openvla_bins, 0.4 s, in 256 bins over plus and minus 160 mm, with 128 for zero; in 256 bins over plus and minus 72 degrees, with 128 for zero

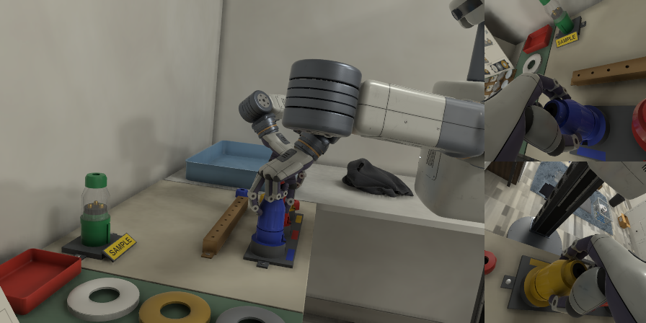R 116 57 1114, -9 97 21, 87 18 -46, 49, tips 15 15 124, 24 79 125, 5 79 125, -10 40 63, -21 40 57. L 66 101 886, -9 97 21, 94 2 33, 50, tips 15 -14 124, 24 -79 125, 6 -80 125, -10 -40 64, -21 -39 57. Camera 1171, 9 -97 -21

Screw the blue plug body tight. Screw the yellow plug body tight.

128 128 128 124 171 138 91 127 117 136 128 132 130 129 132 131 128 128 125 129 129 126 128 129 129 124 172 137 90 127 132 132 128 127 129 128 126 130 128 128 125 129 127 127
